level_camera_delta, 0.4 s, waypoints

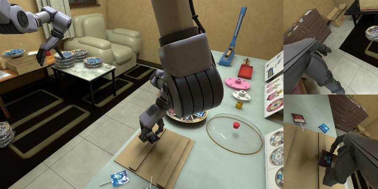R 51 518 492, 2 100 0, -87 2 -50, 24, tips 15 19 108, 23 73 109, 5 43 69, -11 41 61, -27 39 56. L -495 362 913, 2 100 8, 85 -6 53, 96, tips 15 12 123, 26 -105 124, 5 -106 125, -16 -106 122, -40 -102 103. Base. Camera 572, 1 54 84, 100 -3 0

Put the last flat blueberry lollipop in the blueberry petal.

R531480555498582492498t500501500i500499500m500500502r500499501l500499501 L500500500
